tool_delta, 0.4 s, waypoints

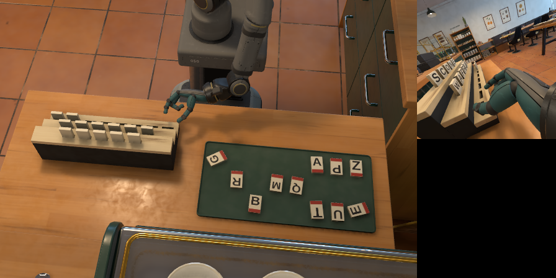R -114 1255 826, -57 37 -73, -78 0 62, 24, tips 13 14 104, 13 65 105, 5 36 62. Base. Camera 1334, -1 86 51, 100 1 0

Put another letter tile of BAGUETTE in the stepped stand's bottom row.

R485334461510472494499t500500500i500500500m500500500 B500500500
